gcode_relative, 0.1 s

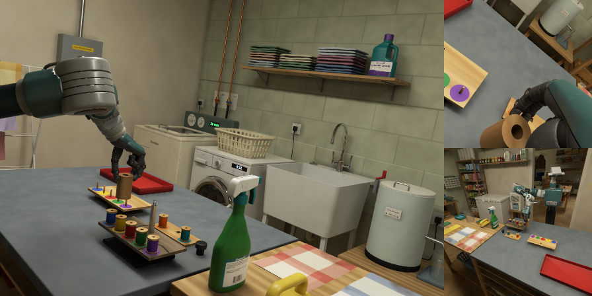R 567 -129 165, 0 0 -100, 100 -1 0, 37, tips 16 20 124, 24 72 125, 6 72 125, -10 43 56, -22 42 51. Base. Camera -45 -1072 454, 72 67 -15, 69 -71 15

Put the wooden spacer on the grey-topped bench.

G91 G1 X-0.2 Y5.3 Z-19.4 A0.0 B0.0 C0.0 S21.7
